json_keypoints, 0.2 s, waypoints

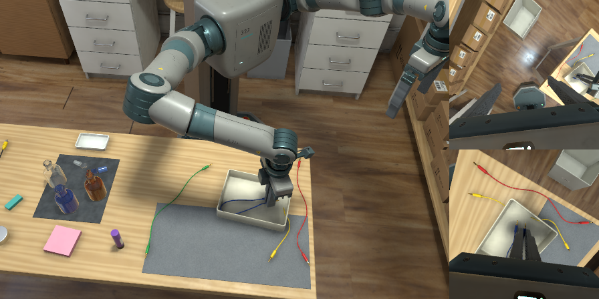R 591 -354 40, 0 0 -100, 90 -44 0, 7. L 699 -10 322, 0 0 -100, 0 -100 0, 128. Camera 938 -839 1041, -46 40 -80, 64 77 2
{"right": {"points": [591.7, -353.5, 160.2, 579.3, -347.7, 40.2, 603.2, -359.3, 40.2]}, "left": {"points": [698.8, -10.7, 442.4, 698.7, -84.4, 322.2, 698.6, 63.6, 322.5]}}

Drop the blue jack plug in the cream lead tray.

{"right": {"points": [595.5, -346.9, 140.9, 586.5, -343.1, 20.9, 605.1, -350.4, 20.9]}, "left": {"points": [698.3, -10.7, 442.3, 698.2, -84.6, 322.2, 698.2, 63.4, 322.4]}}
